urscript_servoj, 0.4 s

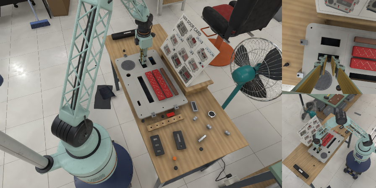R joints 49 34 110 0 37 40, 496 -541 81, 0 1 -100, -100 0 0, 19. Torso joints 30. Base. Camera -403 -177 1036, 53 -20 -82, -36 -93 0
servoj([0.8605, 0.5944, 1.9128, 0.0048, 0.6400, 0.7023])
rq_move(228)
set_torso([0.030])
set_base([0.000, 0.000, 0.0000])

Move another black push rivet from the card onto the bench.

servoj([0.8333, 0.6107, 1.8377, 0.0046, 0.6993, 0.7298])
rq_move(243)
set_base([0.000, 0.000, 0.0001])
